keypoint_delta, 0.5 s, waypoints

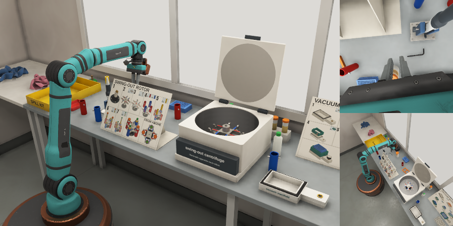R -237 767 1993, -12 97 -23, -87 1 49, 18. Base. Camera 1773, -1 44 90, 100 3 0

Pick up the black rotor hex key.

R405542575562489495557488432
